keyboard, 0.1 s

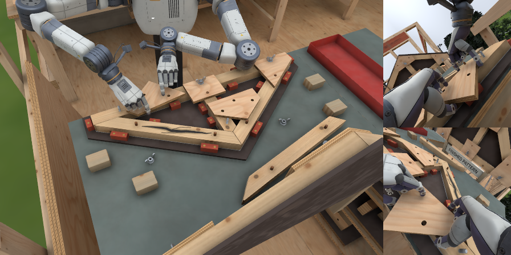R -186 765 677, 11 98 13, 75 1 -66, 55, tips 15 -1 124, 15 95 126, 6 45 63, -10 42 57, -22 41 52. L -100 768 757, 0 82 -57, 0 57 82, 32, tips 15 -14 125, 15 -79 125, 6 -44 74, -10 -40 66, -21 -39 60. Camera 817, 1 80 60, 100 -1 0

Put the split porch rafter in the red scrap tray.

R> z4 middle 0 1 2 ring 0 0 4 little 0 0 3 L> x1
